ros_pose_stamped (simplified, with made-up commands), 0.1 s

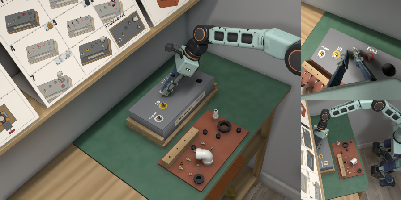R 706 244 922, 24 48 -85, 89 -45 0, 17. Base. Camera -160 704 1871, 64 -28 -71, -49 -87 -10
pose: {position: {x: 0.7061, y: 0.2439, z: 0.9222}, orientation: {x: -0.819, y: -0.501, z: -0.237, w: 0.146}}
gripper: {position: 0.0174}
base: {forward: 0.0000, left: 0.0000, turn_left: 0.000}

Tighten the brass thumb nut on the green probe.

pose: {position: {x: 0.7062, y: 0.2437, z: 0.9225}, orientation: {x: -0.832, y: -0.480, z: -0.240, w: 0.140}}
gripper: {position: 0.0004}
base: {forward: -0.0001, left: 0.0000, turn_left: 0.000}
